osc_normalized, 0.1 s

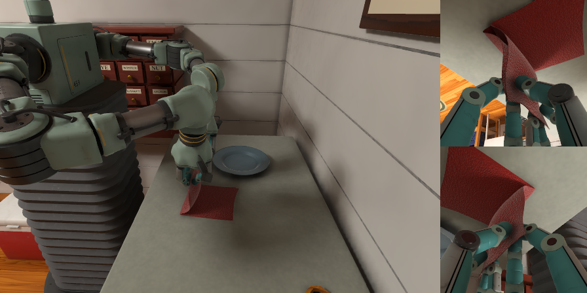R 487 -272 113, -12 28 -95, -99 2 13, 0, tips 0 -10 148, 5 4 148, -5 5 148. L 490 -183 111, -14 -31 -94, 99 -5 -13, 0, tips 0 10 148, 4 -5 148, -5 -3 148. Camera 584 -812 500, -3 88 -47, 100 4 1

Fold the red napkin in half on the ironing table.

[-0.092, 0.003, 0.058, -0.001, -0.006, 0.000, 0.38, 0.000, 0.000, 0.000, 0.000, 0.000, 0.000, 0.000, 0.000, 0.000, -0.097, 0.001, 0.058, -0.005, -0.012, -0.001, 0.41, 0.000, 0.000, 0.000, 0.000, 0.000, 0.000, 0.000, 0.000, 0.000]
